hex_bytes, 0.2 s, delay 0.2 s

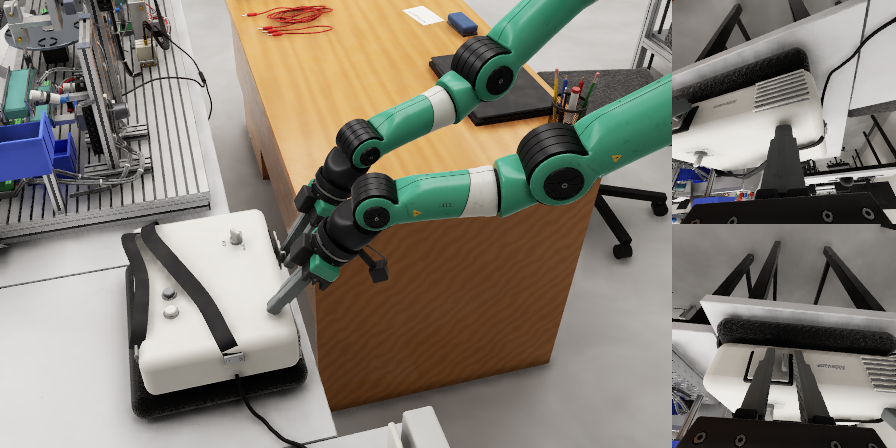R -89 832 913, -50 86 -13, 25 0 -97, 24. L -99 782 746, -60 80 -1, 1 0 -100, 0. Base. Camera 929, -1 64 77, 100 1 0

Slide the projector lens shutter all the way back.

800800800800800800FF2800800800800800800FFF800800800
